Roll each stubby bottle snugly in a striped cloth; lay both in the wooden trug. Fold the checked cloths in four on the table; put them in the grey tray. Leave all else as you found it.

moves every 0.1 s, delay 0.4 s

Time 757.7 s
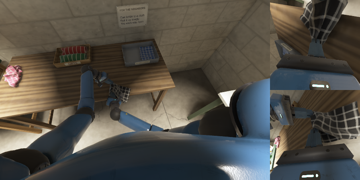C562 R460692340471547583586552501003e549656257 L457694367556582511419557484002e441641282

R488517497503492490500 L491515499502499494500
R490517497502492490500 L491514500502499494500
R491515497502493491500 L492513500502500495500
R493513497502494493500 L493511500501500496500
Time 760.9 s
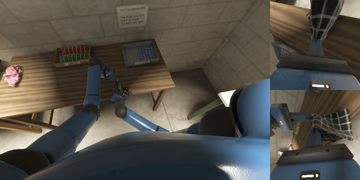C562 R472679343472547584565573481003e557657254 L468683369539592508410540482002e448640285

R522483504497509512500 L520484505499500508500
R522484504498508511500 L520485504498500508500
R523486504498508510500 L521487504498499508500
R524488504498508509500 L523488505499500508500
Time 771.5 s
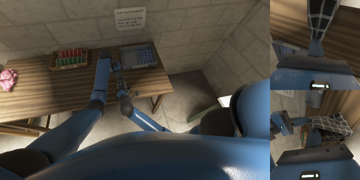C562 R482670344477545586550581471003e562656251 L477674370525597505405526481002e456636290

B501508500
B501521500
L497500500500500499500 B501534500
B501538500
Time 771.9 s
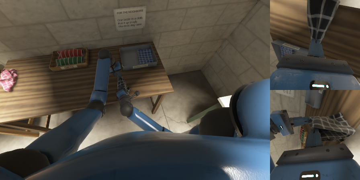C562 R481670344477545586550581471003e562656251 L476674370525597506405526481002e456636289

B502534500
B501522500
hold
hold
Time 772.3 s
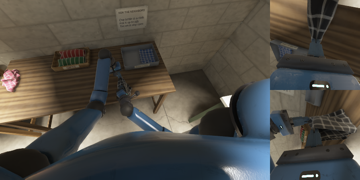C562 R480670343476545586550582471003e559656250 L475674370524597505405525481002e453636289

hold
L504499500
hold
hold
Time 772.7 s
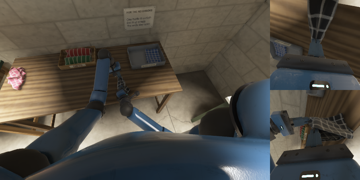C562 R483670344477545586551581471003e566656251 L478674370527596506406527481002e459636290

hold
hold
hold
hold
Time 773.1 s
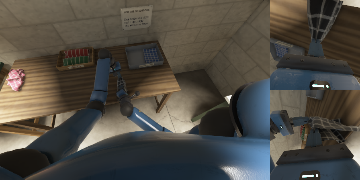C562 R481670344476545586550582471003e560656250 L476674370525597505405525481002e454636289

B500500500
hold
hold
hold
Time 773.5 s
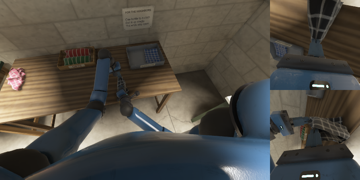C562 R482670344477545586550581471003e562656251 L476674370526596505405526481002e456636289

hold
hold
hold
hold
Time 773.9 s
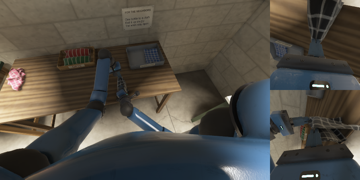C562 R482670344477545586550581471003e562656251 L477674370526597505405526481002e456636290

hold
hold
hold
hold
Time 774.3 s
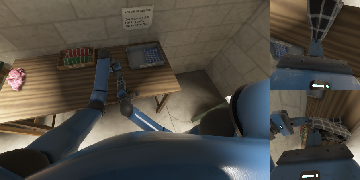C562 R481670344477545586550581471003e561656251 L476674370525597505405526481002e455636289

hold
hold
hold
hold
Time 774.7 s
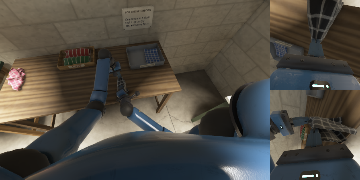C562 R482670344477545586550581471003e562656251 L476674370526597505405526481002e456636289

hold
hold
hold
hold
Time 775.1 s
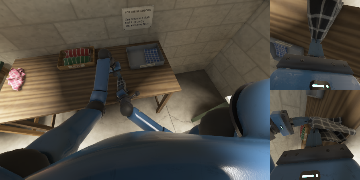C562 R481670344477545586550581471003e562656251 L476674370526597505405526481002e456636289

hold
hold
hold
hold
